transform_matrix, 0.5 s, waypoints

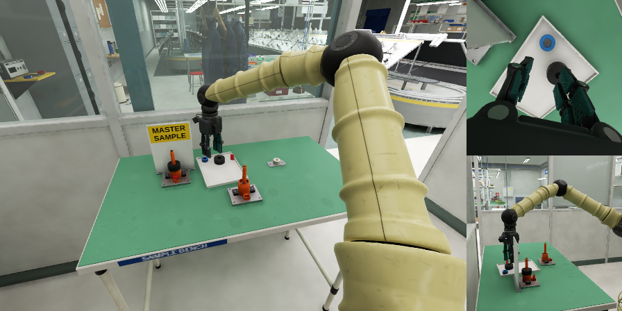R 836 -414 78, -1 0 -100, 16 -99 0, 47. Camera 126 -51 531, 71 -47 -52, -55 -83 0
matrix: 0.986 0.164 -0.008 0.836 0.164 -0.986 0.003 -0.414 -0.007 -0.005 -1.000 0.078; gripper: 0.047

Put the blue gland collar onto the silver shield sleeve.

matrix: 0.955 0.297 0.007 0.879 0.297 -0.955 0.004 -0.396 0.008 -0.002 -1.000 0.059
